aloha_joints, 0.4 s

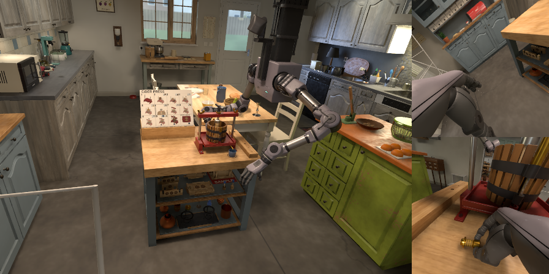R joints -1 19 89 60 -106 -71, 285 -280 756, -43 4 -90, 9 100 0, 4, tips 13 32 124, 21 57 125, 5 44 70, -11 40 62, -27 38 56. L joints -48 67 111 12 -24 56, 331 482 852, 0 0 -100, -100 0 0, 96, tips 15 12 123, 26 -105 124, 5 -106 125, -16 -106 122, -40 -102 103. Torso joints 506. Base. Camera 935 1502 1653, -27 -86 -43, -96 26 7
[-0.837, 1.172, 1.942, 0.204, -0.413, 0.983, 1.00, 0.015, 0.012, 0.123, 0.026, -0.105, 0.124, 0.005, -0.106, 0.125, -0.016, -0.106, 0.122, -0.040, -0.102, 0.103, -0.014, 0.334, 1.560, 1.051, -1.846, -1.236, 0.04, 0.013, 0.032, 0.124, 0.021, 0.057, 0.125, 0.005, 0.044, 0.070, -0.011, 0.040, 0.062, -0.027, 0.038, 0.056, 0.506, 0.000, 0.000, 0.000]

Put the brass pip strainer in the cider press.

[-0.837, 1.172, 1.942, 0.204, -0.412, 0.983, 1.00, 0.015, 0.012, 0.123, 0.026, -0.105, 0.124, 0.005, -0.106, 0.125, -0.016, -0.106, 0.122, -0.040, -0.102, 0.103, -0.034, 0.368, 1.656, 1.107, -1.875, -1.161, 0.00, 0.018, 0.039, 0.123, 0.021, 0.050, 0.123, 0.005, 0.044, 0.065, -0.011, 0.041, 0.057, -0.027, 0.039, 0.053, 0.506, 0.000, 0.000, 0.000]
